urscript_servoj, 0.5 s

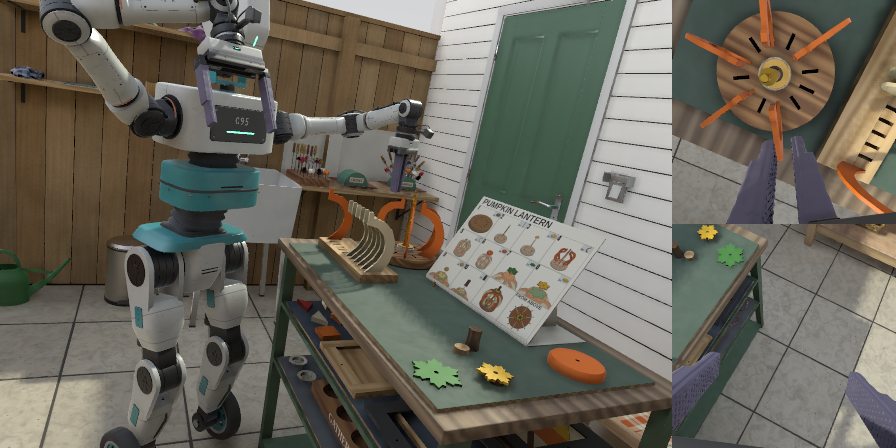R joints 153 51 -112 113 107 -90 66, 442 -252 401, 49 -9 -87, -17 -99 0, 128. L joints 118 76 -101 95 98 -106 23, 413 460 235, 0 0 -100, 6 -100 0, 16. Torso joints 403. Base. Camera 1191 -903 459, -57 78 -24, 77 61 16
servoj([2.6619, 0.8934, -1.9609, 1.9757, 1.8710, -1.5769, 1.1483]) # right
rq_move(0) # right
servoj([2.0642, 1.3256, -1.7580, 1.6604, 1.7119, -1.8493, 0.4042]) # left
rq_move(223) # left
set_torso([0.403])
set_base([0.000, 0.000, 0.0000])

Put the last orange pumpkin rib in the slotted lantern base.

servoj([2.6623, 0.8928, -1.9604, 1.9740, 1.8718, -1.5777, 1.1473]) # right
servoj([2.1732, 1.3981, -1.7855, 2.0775, 1.8491, -1.8498, 1.3694]) # left
set_base([0.000, 0.000, -0.0001])
